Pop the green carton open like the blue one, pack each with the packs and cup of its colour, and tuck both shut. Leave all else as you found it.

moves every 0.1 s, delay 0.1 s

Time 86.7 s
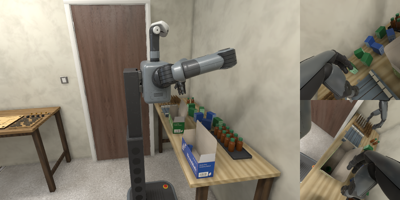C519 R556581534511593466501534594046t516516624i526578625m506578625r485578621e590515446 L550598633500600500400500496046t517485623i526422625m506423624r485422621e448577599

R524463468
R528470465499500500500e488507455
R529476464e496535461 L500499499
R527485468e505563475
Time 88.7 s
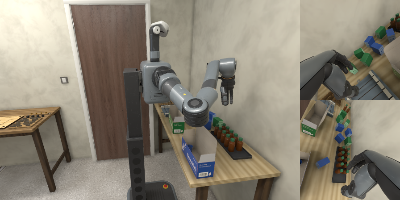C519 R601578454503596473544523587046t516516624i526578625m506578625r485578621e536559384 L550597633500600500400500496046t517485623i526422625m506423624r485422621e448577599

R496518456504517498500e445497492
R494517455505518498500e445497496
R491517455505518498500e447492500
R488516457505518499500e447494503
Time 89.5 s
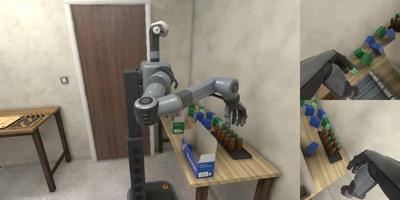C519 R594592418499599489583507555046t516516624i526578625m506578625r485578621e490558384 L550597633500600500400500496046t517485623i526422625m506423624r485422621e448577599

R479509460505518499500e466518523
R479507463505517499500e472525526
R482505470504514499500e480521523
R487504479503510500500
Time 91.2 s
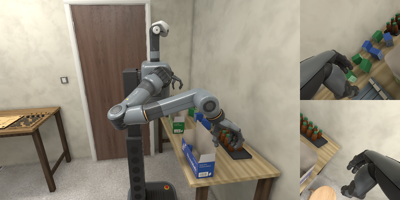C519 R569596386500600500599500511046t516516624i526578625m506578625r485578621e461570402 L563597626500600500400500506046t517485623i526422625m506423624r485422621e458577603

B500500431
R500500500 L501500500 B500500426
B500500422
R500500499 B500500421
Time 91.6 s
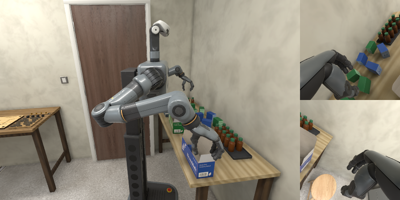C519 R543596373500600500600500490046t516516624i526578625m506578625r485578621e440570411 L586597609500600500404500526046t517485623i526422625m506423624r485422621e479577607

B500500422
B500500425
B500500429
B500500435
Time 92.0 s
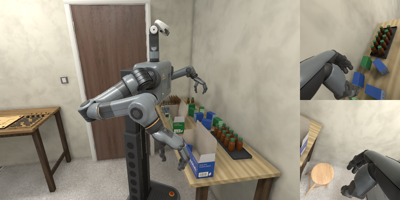C519 R511596364500600500594500467046t516516624i526578625m506578625r485578621e420570425 L608597583500600500412500548046t517485623i526422625m506423624r485422621e504577607

B500500443
B500500452
R501500500 L499500501 B500500463
B500500474
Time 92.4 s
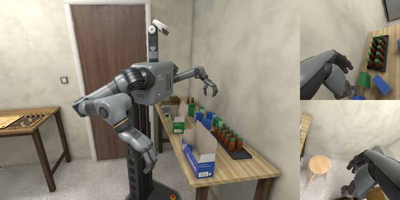C519 R485596363500600500587500451046t516516624i526578625m506578625r485578621e407570439 L620597561500600500422500563046t517485623i526422625m506423624r485422621e522577603

R501500501 B500500486
R501500501500499500500 L500500501 B498500495
R501500500 B489500500
B476500501
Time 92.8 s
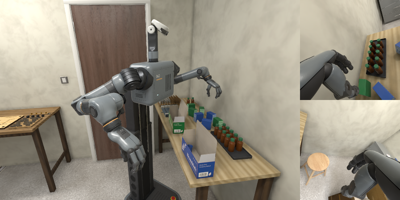C519 R478597364500600500585500447046t516516624i526578625m506578625r485578621e403570444 L623597555500600500426500567046t517485623i526422625m506423624r485422621e527577602

B463500501
B452500500
B444500500
B439500500
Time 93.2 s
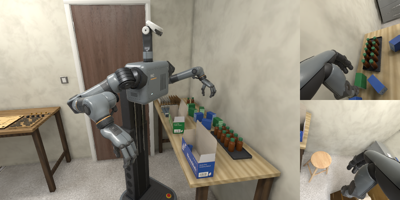C519 R467597372500600500585500447046t516516624i526578625m506578625r485578621e392570452 L612598563500600500426500567046t517485623i526422625m506423624r485422621e515577611

B440500500
B443500500
L501500499 B451500500
B460500500
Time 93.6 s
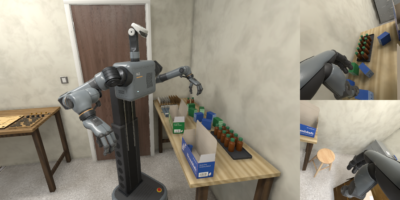C519 R445596388500600500585500447046t516516624i526578625m506578625r485578621e371570468 L590597580501600500426500567046t517485623i526422625m506423624r485422621e494577626

L502501498500500501500 B473500500
B487500500
L505501497
hold
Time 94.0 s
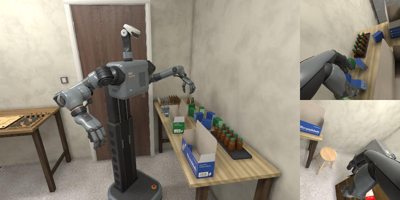C519 R434596397501600499585499447046t516516624i526578625m506578625r485578621e361571476 L579597588500600500426501567046t517485623i526422625m506423624r485422621e484577634

hold
hold
hold
L500502504500505499500t500503500i500497500m500496500r500496500
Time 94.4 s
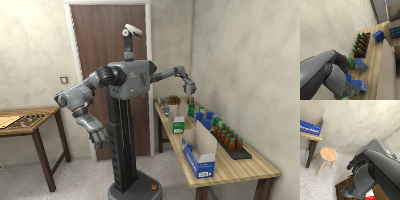C519 R436597395500600500585500447046t516516624i526578625m506578625r485578621e361570475 L581597587500600500426500567046t517485623i526422625m506423624r485422621e484577634

L504505505500510499500t500509500i501491500m500490500r499491500
L508508506500514499500t500514500i501486500m500486500r499486500
L509511508500517499500t500512500i501488500m500488500r499488500
L508512511500518499500
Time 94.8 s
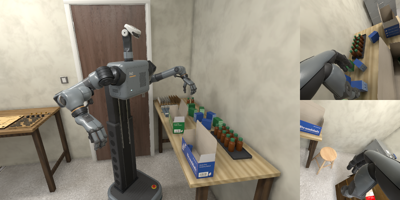C519 R436597395500600500585500447046t516516624i526578625m506578625r485578621e361570475 L582599589501600500435501576063t517493624i527413625m506413625r484413621e486577634

L507512512500518499500
L508511511500518499500
L508512510501518499500
L509512510501518499500
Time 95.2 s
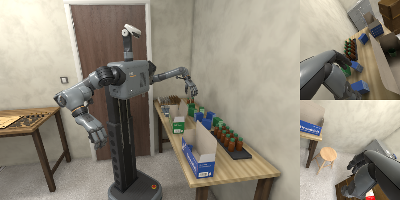C519 R436596396500600500585500447046t516516624i526578625m506578625r485578621e361570475 L585604594503600499458502591077t516500623i528407625m506407625r483406621e492577635

L509512510500518499500
L508512510500518499500
L507513511500518499500
L507513511500518499500
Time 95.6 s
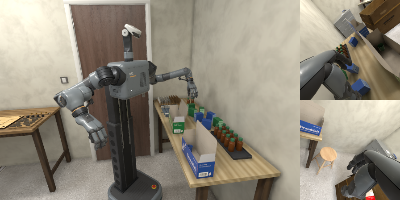C519 R436596396500600500585500447046t516516624i526578625m506578625r485578621e361570475 L589610598504600499485502599077t516500623i528407625m506407625r483406621e501576635

L507514511500518499500
L507514511500518499500
L506515511500518499500
L506516511500518498500
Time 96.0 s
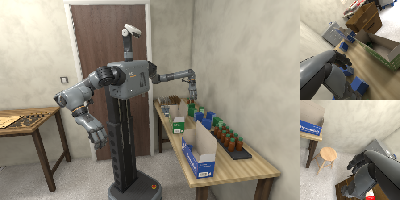C519 R436596396500600500585500447046t516516624i526578625m506578625r485578621e361570475 L593616603505600497513503599077t516500623i528407625m506407625r483406621e509575634

L506517512500518498500
L506517512500518499500
L506518512500518499500
L506519512500519498500e520490497
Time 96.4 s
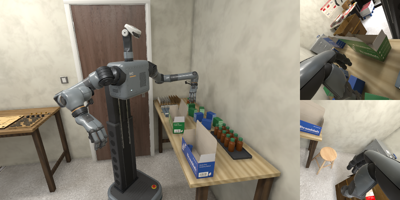C519 R436596396500600500585500447046t516516624i526578625m506578625r485578621e361570475 L595623608506600495539503592077t516500623i528407625m506407625r483406621e518574632

L505519513500518498500e520486498
L505519513500518498500e520490495
L505520513500518498500e521492493
L505520513500518498500e521494491
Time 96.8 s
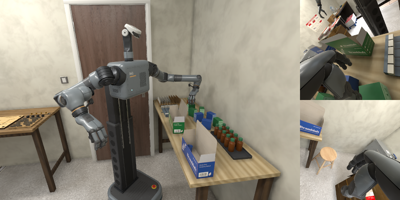C519 R436596396500600500585500447046t516516624i526578625m506578625r485578621e361570475 L598632613507599492563502577077t516500623i528407625m506407625r483406621e527570629

L505518513500517498500e520498489
L504515510500515499500
L503512507500512499500
L502507504500507499500
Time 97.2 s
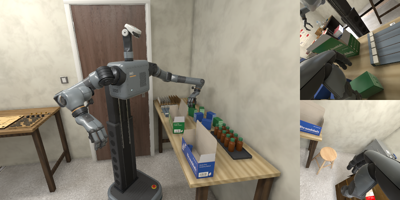C519 R436596396500600500585500447046t516516624i526578625m506578625r485578621e361570475 L600640618507599490581501559077t516500623i528407625m506407625r483406621e536569625

hold
hold
hold
L499509500t500494500i500504499m500506500r500505500
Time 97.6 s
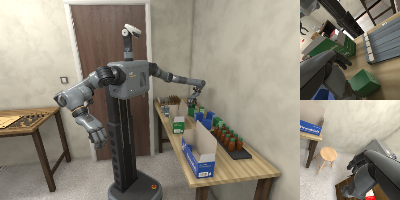C519 R436596396500600500585500447046t516516624i526578625m506578625r485578621e361570475 L600642619507599489584500554077t516500623i528407625m506407625r483406621e537569623

L499518500500501500500t500488500i499509499m500511500r501510500
L499520499t500488500i499511500m500512500r501511500
L500518499t500489500i499513500m500512500r501511500
L500517500t500490500i499512500m500512500r501512500
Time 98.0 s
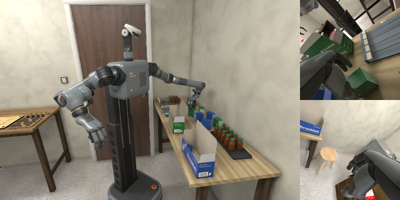C519 R436596396500600500585500447046t516516624i526578625m506578625r485578621e361570475 L600648619507599489585500553058t516490624i527415624m506416625r484415621e538572621

L500515500t501500500i499512500m500512500r501512500
L499509500t501502500i500499500m500499500r500506500
L500503500t501494499i500500499m500498499
Lt501485498i500502499m500498499r500499500
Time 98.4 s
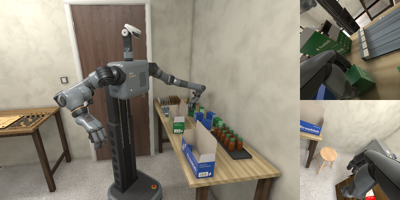C519 R436597395500600500585500447046t516516624i526578625m506578625r485578621e361570475 L600653619507599489585500553044t517487624i526427625m506427625r485428621e540574617

Lt501485498i500506499m500502499r500501499
Lt500485498i499510499m500506499r500504499
hold
L500499500
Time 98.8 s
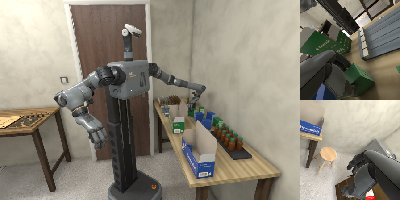C519 R436596396500600500585500447046t516516624i526578625m506578625r485578621e361570475 L600654619507599489585500553041t517483623i526426624m506426624r485427621e540574617

L500491500t501485498
L500480499
L498465495
L496455490e487472525
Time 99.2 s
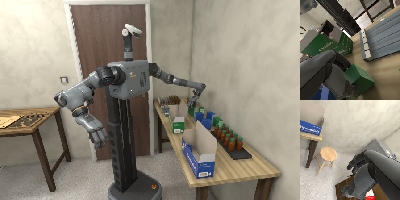C519 R436596396500600500585500447046t516516624i526578625m506578625r485578621e361570475 L600648619507599489585500553041t517484623i526426625m506427624r485428621e539573620

L493452480e487468525
L491455471e489468520
L490460465e492470515
L490464462e493476511
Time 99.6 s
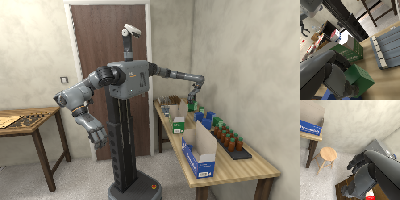C519 R436596396500600500585500447046t516516624i526578625m506578625r485578621e361570475 L597628609507599490585499553041t517484623i526426625m506427624r485428621e533560630

L490467459e494484507
L489469457e497489504
L488471456e499492502
L488472455e502494500
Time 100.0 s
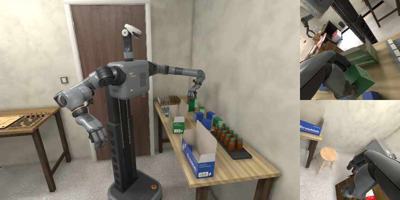C519 R436596396500600500585500447046t516516624i526578625m506578625r485578621e361570475 L592614591507599490585499553041t517484623i526426625m506427624r485428621e530552634

L488473455e505495498
L488475455e507494497
L488475454e509492496
L487476454e512490494
